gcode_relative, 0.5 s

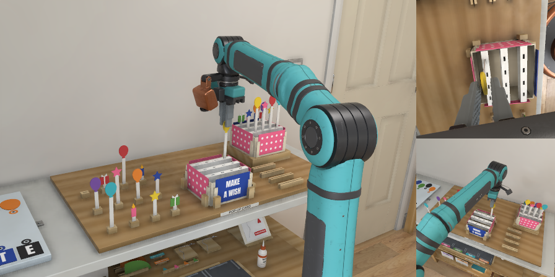R 539 -341 223, -1 1 -100, -95 30 1, 16. Base. Camera -136 785 654, 51 -78 -35, -83 -56 4

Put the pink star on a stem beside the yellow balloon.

G91 G1 X28.0 Y63.9 Z19.4 A0.0 B-0.4 C-1.1 S18.7
